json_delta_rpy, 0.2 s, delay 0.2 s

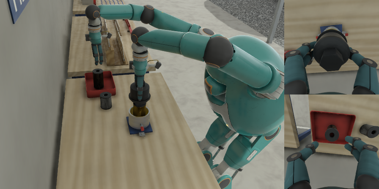R 619 -375 176, 0 -1 -100, -2 100 -1, 69, tips 0 -44 146, 12 43 147, -12 43 147. L 517 -4 183, 0 0 -100, 31 95 0, 71, tips 0 45 145, 12 -43 147, -12 -43 146. Base. Camera 840 885 775, -30 -79 -54, -94 34 2

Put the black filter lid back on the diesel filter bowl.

{"left": {"position": {"x": 0.1, "y": -0.1, "z": -16.6}, "grip": 0.45}}
